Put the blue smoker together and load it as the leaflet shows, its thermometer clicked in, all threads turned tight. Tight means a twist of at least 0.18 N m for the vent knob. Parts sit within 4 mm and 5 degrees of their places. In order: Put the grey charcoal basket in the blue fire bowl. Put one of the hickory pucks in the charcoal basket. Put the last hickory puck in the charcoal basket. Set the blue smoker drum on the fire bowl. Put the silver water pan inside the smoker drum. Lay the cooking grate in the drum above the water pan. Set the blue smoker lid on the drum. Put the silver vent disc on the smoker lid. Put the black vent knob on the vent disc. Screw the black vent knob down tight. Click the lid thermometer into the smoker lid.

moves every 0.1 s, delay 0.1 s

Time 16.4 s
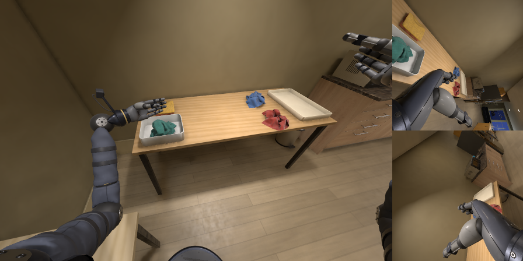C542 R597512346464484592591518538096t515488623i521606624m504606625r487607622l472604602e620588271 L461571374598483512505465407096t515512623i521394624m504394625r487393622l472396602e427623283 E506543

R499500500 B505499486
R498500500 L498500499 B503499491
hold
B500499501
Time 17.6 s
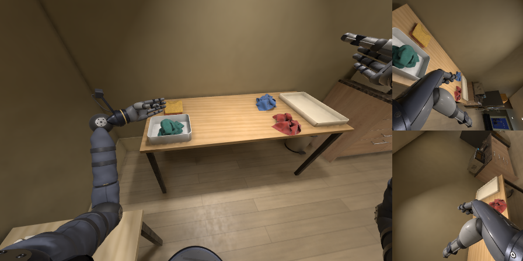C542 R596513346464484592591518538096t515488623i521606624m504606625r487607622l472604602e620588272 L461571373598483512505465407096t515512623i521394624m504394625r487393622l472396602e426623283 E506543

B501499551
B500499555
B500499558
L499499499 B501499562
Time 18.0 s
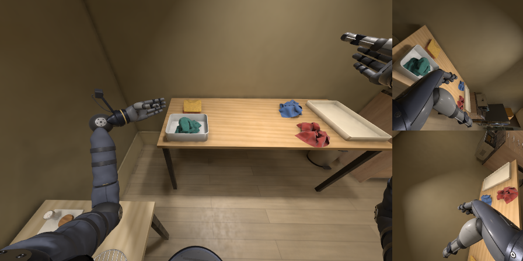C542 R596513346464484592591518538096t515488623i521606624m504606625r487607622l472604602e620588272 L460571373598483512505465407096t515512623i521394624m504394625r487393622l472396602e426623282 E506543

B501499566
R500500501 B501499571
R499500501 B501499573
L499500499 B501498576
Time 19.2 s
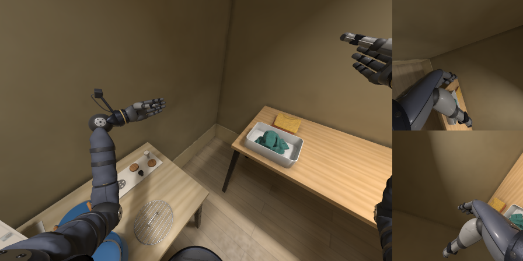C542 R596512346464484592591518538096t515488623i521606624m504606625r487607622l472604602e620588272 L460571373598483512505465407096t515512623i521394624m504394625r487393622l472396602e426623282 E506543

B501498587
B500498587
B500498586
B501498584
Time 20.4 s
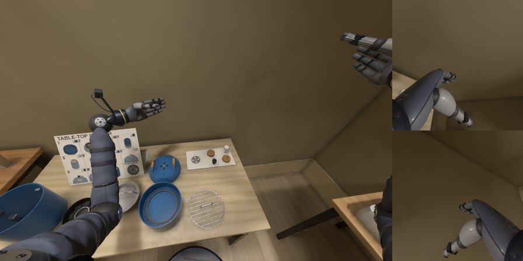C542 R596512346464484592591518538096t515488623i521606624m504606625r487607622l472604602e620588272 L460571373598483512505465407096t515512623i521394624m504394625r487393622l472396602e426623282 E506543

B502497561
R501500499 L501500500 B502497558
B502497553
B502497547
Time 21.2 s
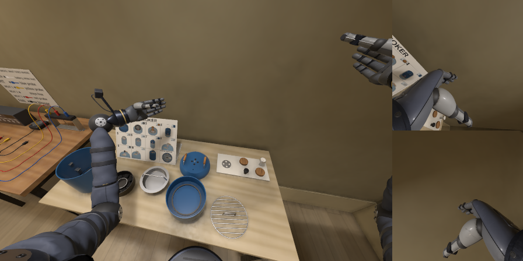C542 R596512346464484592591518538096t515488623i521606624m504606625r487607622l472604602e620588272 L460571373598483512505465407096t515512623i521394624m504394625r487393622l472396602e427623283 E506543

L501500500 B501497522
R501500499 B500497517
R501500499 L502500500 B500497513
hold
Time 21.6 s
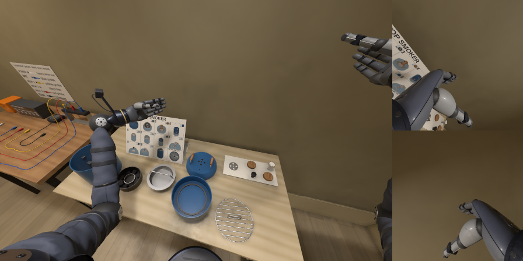C542 R596513346464484592591518538096t515488623i521606624m504606625r487607622l472604602e620588272 L461571374598483512505465407096t515512623i521394624m504394625r487393622l472396602e427623283 E506543

hold
R501500500
hold
hold
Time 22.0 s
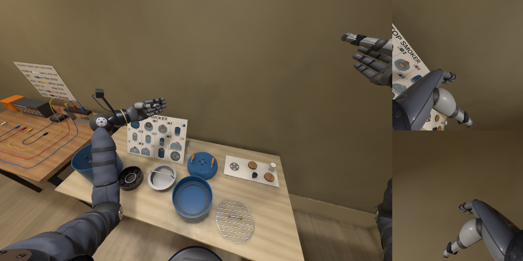C542 R596513346464484592591518538096t515488623i521606624m504606625r487607622l472604602e620588272 L461571374598483512505465407096t515512623i521394624m504394625r487393622l472396602e426623283 E506543

hold
B500500500
Li499500500m500507500r500502500
Li497500500m500533494r500520501l501508504
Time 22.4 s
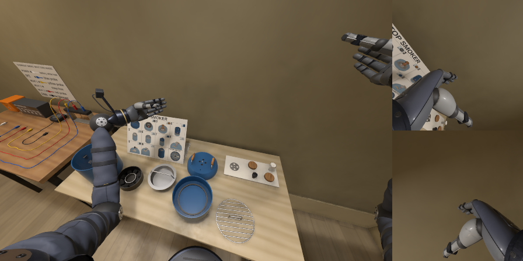C542 R596512346464484592591518538096t515488623i521606624m504606625r487607622l472604602e620588272 L461571374598483512505465407096t515512623i521394624m504395625r487394622l472396602e427623283 E506543

Li495500500m501555473r501551487l503537506
Li495500500m502551457r502562458l507561486
Lm502528461r502542447l506554460
Lm501509478r502516462l505527456
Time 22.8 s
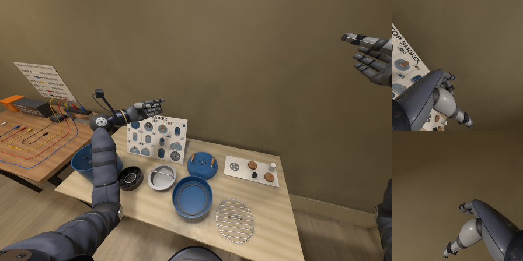C542 R596512346464484592591518538096t515488623i521606624m504606625r487607622l472604602e620588272 L461571374598483512505465407072t515512623i515395624m506455585r489459584l478457590e427623283 E506543

Lm501503491r501502486l501504474
Lm500500494r500500498l500500491
Lr500500498
Ll500500498
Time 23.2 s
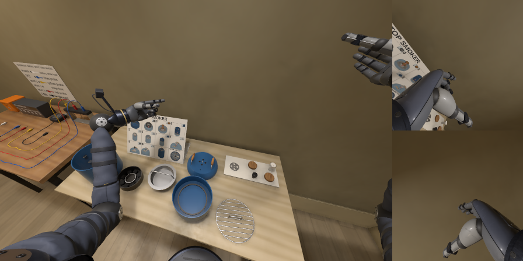C542 R596512346464484592591518538096t515488623i521606624m504606625r487607622l472604602e620588272 L461571374598483512505465407072t515512623i515395624m506456574r490460569l479462563e427623283 E506543

Lr500500498l500500498
Lr500500498
Ll500500498
Lr500499499
hold
Ll500499499
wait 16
R503512499498499494500 L495509498503502506500t500496501i500509502
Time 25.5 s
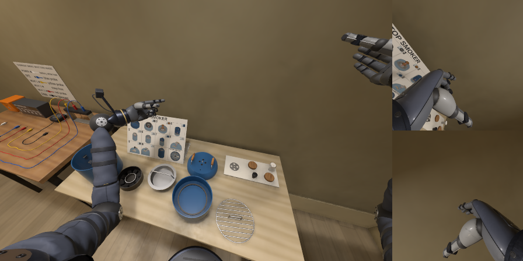C542 R596512346464484592591518538096t515488623i521606624m504606625r487607622l472604602e620588272 L461571374598483512505465407072t515512623i515395624m506456574r490460566l478461559e427623283 E506543

R506526498496497488500 L488520497507505513500t500488502i500517502
R510543497493495480500 L481533495511507521500t500489501i500516501
R514555496492494474500 L476541493515509527500t500487500i500511500
R515563495491494470500 L474547492517511530500t500490500i500504500
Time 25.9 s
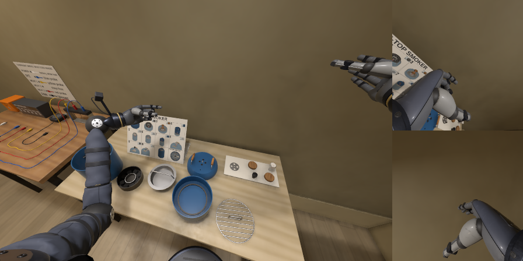C542 R600530345456503590590496544096t515488623i521606624m504606625r487607622l472604602e625596252 L454585371599510502504481402050t515499625i515413625m506456574r490460566l478461559e417621280 E506543

R515565495490494469500e504511433 L473548491517511531500t500490500i500505500
R514567496489493469500e503503439 L473549491517511532500t500487500i501515499m500500499r500500499l501500499
R514567497489493469500e501497447 L474549491517511533500t500499500i500502500m500501500l501500500
R514567497489493469500e501492456 L476550491517511532500t500488499i500511499
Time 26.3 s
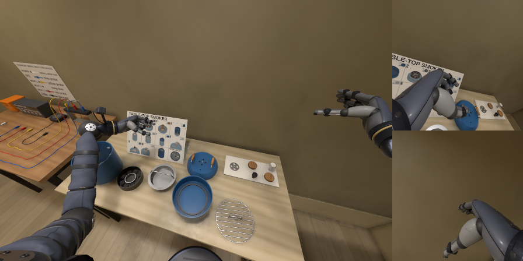C542 R606559343457536583575464555096t515488623i521606624m504606625r487607622l472604602e626599226 L442608367583555494491504401032t515487625i516423625m506456574r490460566l479461559e406619275 E506543

R513567497490493469500e503485462 L476550491518511532500t500502500i500494500m500500501
R513568497490494469500e505482470 L476551490518512532500i500495500
R513567496489494469500e506482480 L476551490517512532500
R512567496489493469500e505486488 L477552489517511532500
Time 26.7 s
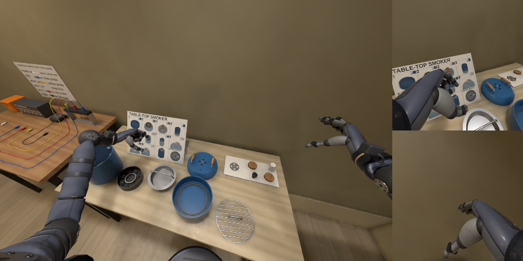C542 R613589341473564572548444568096t515488623i521606624m504606625r487607622l472604602e628592213 L430631363549587501468519407036t515488625i515418625m506456575r490460566l479461559e400619266 E506543

R511567497490493470500e503490495 L477552489518511532500
R511562497491494472500 L477552489518511532500
R510554497492495476500 L477552488517511532500
R507540498493496482500 L479550489515510529500
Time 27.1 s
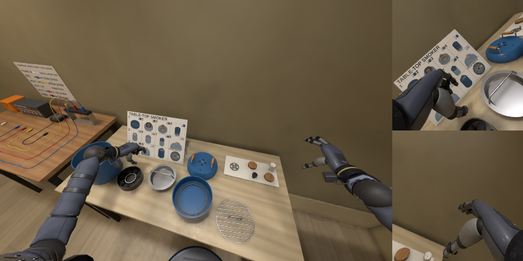C542 R618617340497579561516440579096t515488623i521606624m504606625r487607622l472604602e628590212 L418654359505598521444520420037t515489625i515417625m506456575r490460566l479461559e398621253 E506543

R504527499495498487500 L481544490514509526500
R502514500498499493500 L485534493511507520500
L490523495507505513500
L495512497504502507500
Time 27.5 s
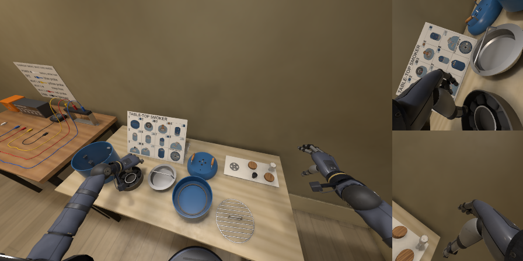C542 R620624339505582557507442581096t515488623i521606624m504606625r487607622l472604602e628592213 L411669356480591537431513429037t515489625i515417625m506456575r490460566l479461559e398621245 E506543

hold
hold
hold
hold
L500509500
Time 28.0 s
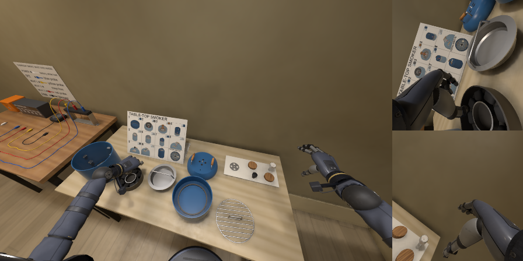C542 R620624339505582557507442581096t515488623i521606624m504606625r487607622l472604602e628592213 L410670356477590538430512430037t515489625i515417625m506456575r490460566l479461559e398622244 E506543

L500519500e506505502
L500525499500500499500e507506502
L500525500e506504503
L500522500e505503504
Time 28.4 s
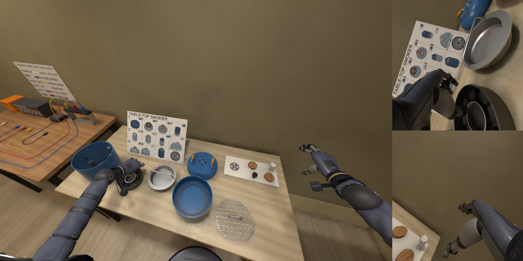C542 R620624339505582557507442581096t515488623i521606624m504606625r487607622l472604602e628591213 L410678356478590538430513430037t515489625i515417625m506456575r490460566l479461559e401623245 E506543

L500516500e504502503
L500509499
hold
hold
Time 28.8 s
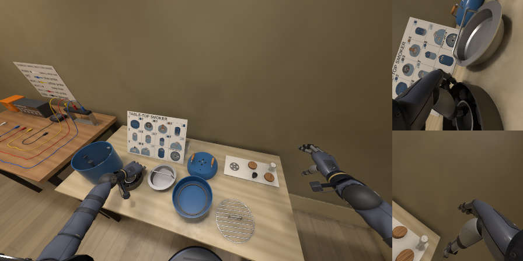C542 R620624339505582557507442581096t515488623i521606624m504606625r487607622l472604602e628592213 L411683356478590538430513430037t514489625i515417625m506456575r490460566l479461559e402624246 E506543

L499501500t501495500i500504500
Li500505500
Lt501495500i500505500
Lt501496500i499505500
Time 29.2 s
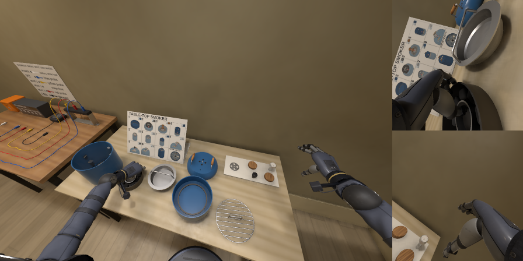C542 R620624339505582557507442581096t515488623i521606624m504606625r487607622l472604602e628592213 L410684356478590538430513430031t514485624i515421625m506456575r490460566l479461559e402624246 E506543

Lt502496500i500505500
Lt501496500i500505500
Lt501496500i500505500
Lt501496500i500502500
Lt501495500i500500499
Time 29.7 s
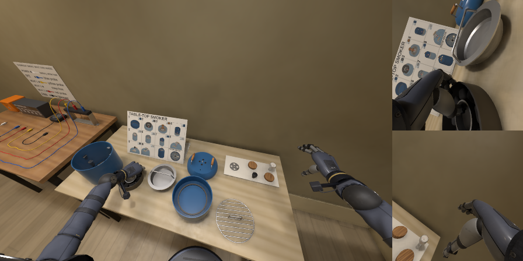C542 R620624339505582557507442581096t515488623i521606624m504606625r487607622l472604602e628592213 L410684356478590538430513430024t514481625i515426625m506456575r490460566l479461559e402624246 E506543

Lt501494499i500508499m500500499
Lt503478495i503524494m500500497r500500498l500500498
Lt504465487i505537486r500500497
L500499500t504463486i506538484m500500497l501500497
L500493500t503471491i503530490m500500497r500500497
L500484500t502474492i501527491m500500497r500500497l501499498
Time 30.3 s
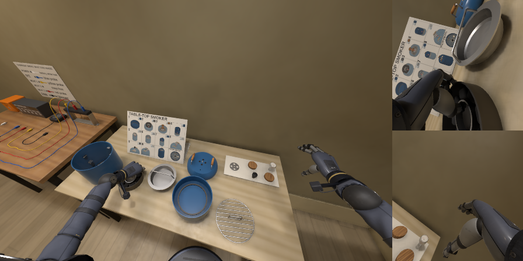C542 R620624339505582557507442581096t515488623i521606624m504606625r487607622l472604602e628591213 L411683356478590538430513430021t514478624i517429625m506456571r490460563l479461557e402624245 E506543

L500475501t502478494i502523493m500500497l500500498
L500474500t501473492i503526492m500500497r500500497l500500498
L500481499t499468490i505529490m500500497l500500498
L500491499t499464487i506533487m500500497r500499497l500499498
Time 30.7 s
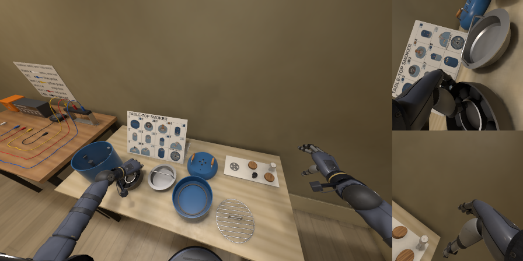C542 R620624339505582557507442581096t515488623i521606624m504606625r487607622l472604602e628591213 L410675356479590538430513430021t518479625i514430625m506456567r490460560l479460554e399622244 E506543

Lt500461485i507536485m500500497l500499498
Lt500459483i507538483
Lt499459483m500499498r499499499l500499499
L501498500499500501500r499499499l500499499
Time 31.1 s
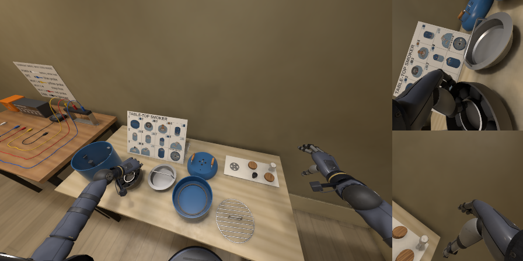C542 R620624339505582557507443581096t515488623i521606624m504606625r487607622l472604602e628591213 L411674356479590538430513430021t518479625i514430625m506456564r490459557l479459552e399622243 E506543

hold
hold
L502486499499504501500t499460484r500499499
L505472497499507502500
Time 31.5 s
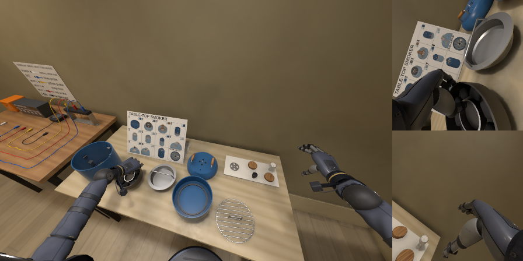C542 R620624339505582557507442581096t515488623i521606624m504606625r487607622l472604602e628591213 L411674356478590538430513430021t517479624i515429625m506455563r490458557l478458551e399622244 E506543

L512457494499510503500e484488500
L520451490498513503500e483487501
L531453486498514503500
L541461482498515503500
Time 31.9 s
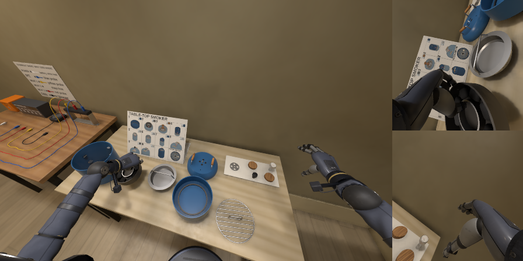C542 R620624339505582557507442581096t515488623i521606624m504606625r487607622l472604602e628591213 L417656353482590540419509442021t516479625i515429625m506455563r490458556l478458551e392616244 E506543

L548470479498515503500
L551477478498515503500
L553485477498514502500
L554490477499514503500e511508509
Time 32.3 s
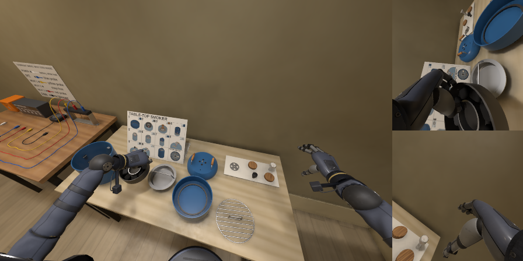C542 R620624339505582557507442581096t515488623i521606624m504606625r487607622l472604602e628591213 L438644344487590542408505461021t515479624i515429625m506455563r490458556l478458551e390615247 E506543

L555495476499515503500e515511510
L555499476498515503500e517512513
L555502477498515503500e519514514
L555504477499514503500
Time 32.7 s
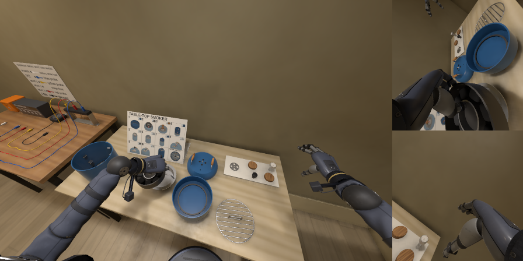C542 R620624339505582557507442581096t515488623i521606624m504606625r487607622l472604602e628592213 L462643335492590542402500482021t515479624i515429625m506455563r490458556l478458551e398621252 E506543

L554507477499514503500
L554509476498514502500
L553512477498515503500e531514512
L552514478499515503500
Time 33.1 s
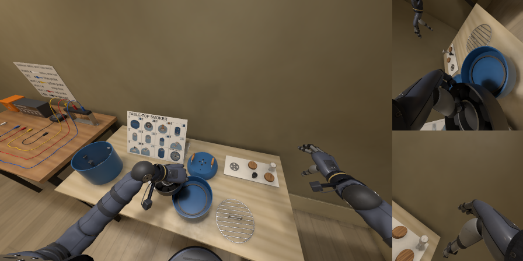C542 R620624339505582557507442581096t515488623i521606624m504606625r487607622l472604602e628591213 L485647325498591542400497503021t515479624i515429625m506455563r490458556l478458551e410626258 E506543

L549517479499514503500
L543520481499512502500
L529523487499509502500
L515525492499505501500
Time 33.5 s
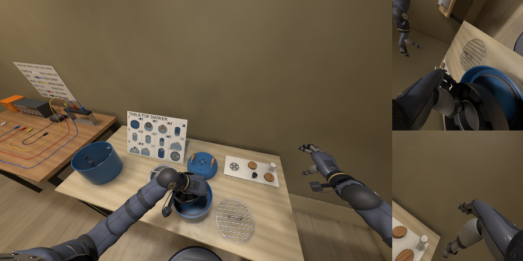C542 R620624339505582557507443581096t515488623i521606624m504606625r487607622l472604602e628592213 L505656317503591540403493522021t515478624i515429625m506455563r490458556l478458551e421630261 E506543

L504525497
L500521499500501500500
L499512499e501502494
Le502502496
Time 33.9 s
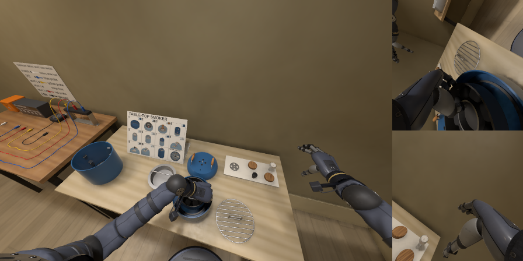C542 R620624339505582557507442581096t515488623i521606624m504606625r487607622l472604602e628592213 L508666316504592540404493525021t515479624i515429625m506455563r490458556l478458551e422631259 E506543

Lt500460484r500499500
hold
L500498500501500501500
hold
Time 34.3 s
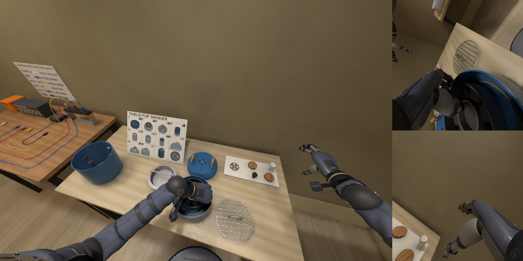C542 R620624339505582557507442581096t515488623i521606624m504606625r487607622l472604602e628592213 L508666316504592540404493525021t514478624i515429625m506455563r490457556l478458551e422631259 E506543

hold
hold
L498503497500500499500
L496508495499500497500
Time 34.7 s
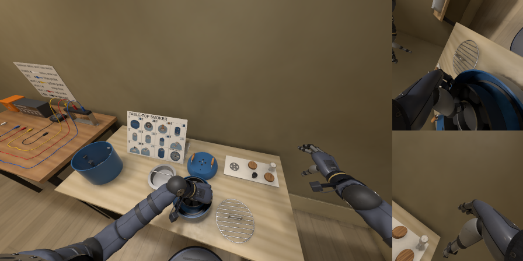C542 R620624339505582557507442581096t515488623i521606624m504606625r487607622l472604602e628592213 L508666316504592540404493525021t513478624i515429625m506455563r490457556l478458551e421631258 E506543

L496512496
L498513498
L500512499
L500512500500500500500t502469489i504530489
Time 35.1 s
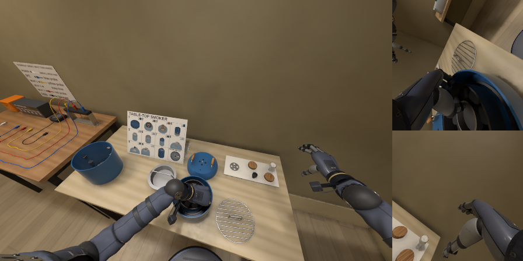C542 R620624339505582557507442581096t515488623i521606624m504606625r487607622l472604602e628592213 L507672315507592539403496525021t512478624i515429625m506455563r490457556l478458551e420631256 E506543

Lt500489498i501511498
Lt500501500i501499500
L501502499t500501500i501498500
Lt501502500i501496500
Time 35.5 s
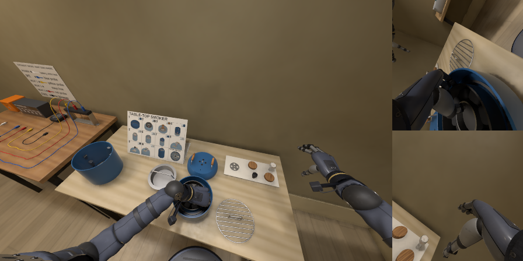C542 R620624339505582557507442581096t515488623i521606624m504606625r487607622l472604602e628592213 L507674315507592539403497525024t512481624i515429625m506455563r490457556l478458551e420631256 E506543

L501502498t501502500i501495500
hold
Li501495500
L501501497499500500500t500501500
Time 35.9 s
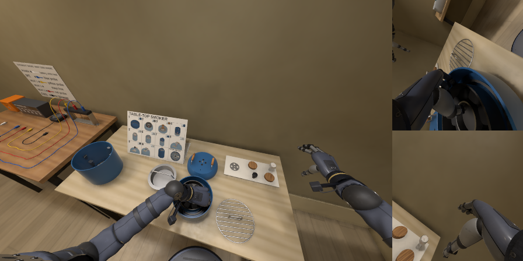C542 R620624339505582557507442581096t515488623i521606624m504606625r487607622l472604602e628592213 L507674315508592539403497525027t513483624i515427625m506455563r490457556l478458551e420631256 E506543

L499500498498500495500i501495500
L498498499497500490500i500495500
L497497500498500492500i500496500
Lt500501500i499500500m500501503r500501502l500501501
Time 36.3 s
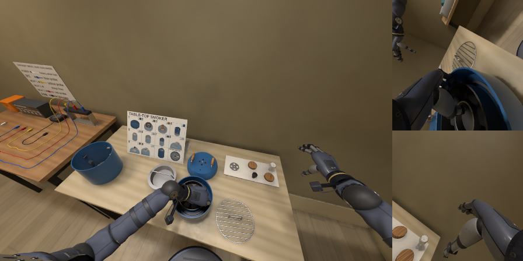C542 R620624339505582557507442581096t515488623i521606624m504606625r487607622l472604602e628592213 L506673315517592536404508525030t513484624i516422625m506455563r490457556l478458551e416630255 E506543

Lt501500500i499504500m500501506r500500504l500501503
Lt502498500r500501504l500501503
Lm500500506r500503504l501502506
Lm500500505r500503504l501501504
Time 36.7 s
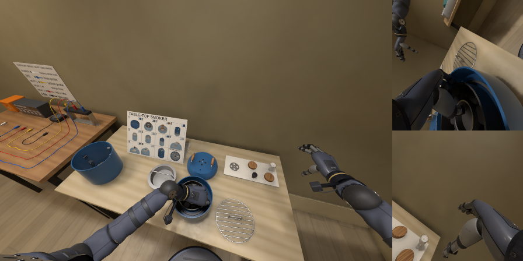C542 R620624339505582557507442581096t515488623i521606624m504606625r487607622l472604602e628592213 L506673315517592536404508525027t514483624i515425625m506456569r490459561l478460555e416629255 E506543

Ll501501504
L500500500r500500502
hold
L503501501502500506500r500499501
L505501503503500511500t500496500i500504500m500500502r500500502l500500501
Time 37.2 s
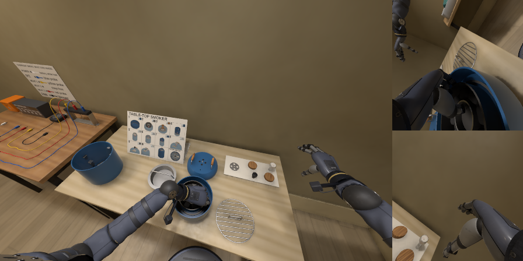C542 R620624339505582557507442581096t515488623i521606624m504606625r487607622l472604602e628592213 L506673315516592536404507525027t515482624i515425625m506457573r490460564l479461559e417630256 E506543

L504500503502500509500t500495500i500500501r500500502
L501500501i500499500
Lt501492499i501508499m500499500
Lt502477494i503524493m500500497r500499498l500500498
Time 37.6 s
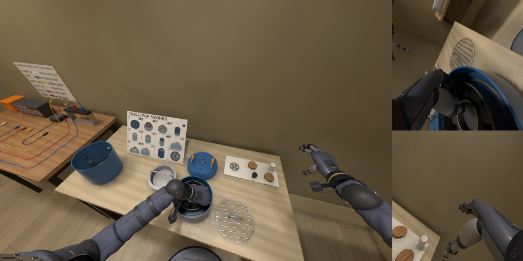C542 R620624339505582557507442581096t515488623i521606624m504606625r487607622l472604602e628592213 L507674316507592538403496525023t515479625i515425626m506457574r490460566l479461560e420630257 E506543

Lt504464487i506537486r500500497l501500497
Lt504461484i506539483m500500497r500500497
L500496500t504460483i507541482m500500497r500500497l501499497
L500493500m500500497r500500497
